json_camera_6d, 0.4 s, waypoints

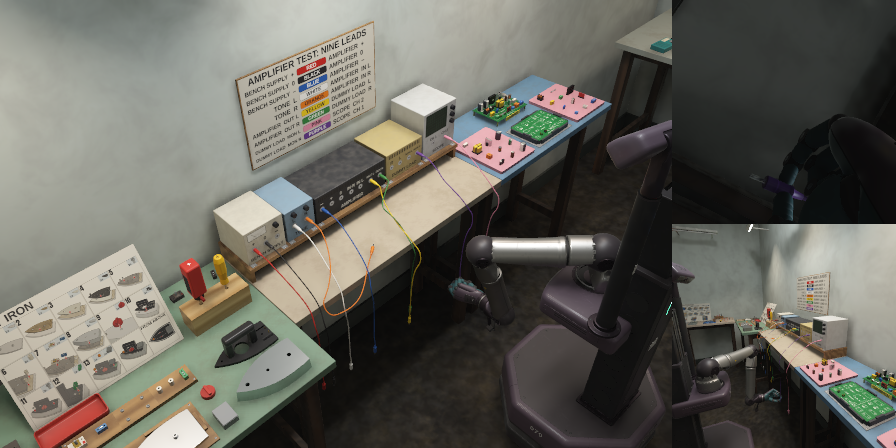R 465 213 2274, -2 -58 82, -100 4 0, 0, tips 17 35 105, 20 55 108, 7 45 62, -10 43 56, -22 42 51. Base. Camera 2113, -6 -76 -65
{"arm": {"position": [0.465, 0.213, 2.274], "rotation": [0.038, 0.815, 0.578, -0.999, 0.044, 0.004], "gripper": 0.000, "thumb": [0.017, 0.035, 0.105], "index": [0.020, 0.055, 0.108], "middle": [0.007, 0.045, 0.062], "ring": [-0.010, 0.043, 0.056], "little": [-0.022, 0.042, 0.051]}, "base": [0.000, 0.000, 0.000]}

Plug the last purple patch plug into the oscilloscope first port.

{"arm": {"position": [0.492, 0.201, 2.238], "rotation": [-0.096, 0.816, 0.570, -0.990, -0.137, 0.029], "gripper": 0.000, "thumb": [0.019, 0.040, 0.103], "index": [0.020, 0.047, 0.104], "middle": [0.007, 0.044, 0.063], "ring": [-0.011, 0.043, 0.056], "little": [-0.021, 0.041, 0.051]}, "base": [0.000, 0.000, 0.000]}
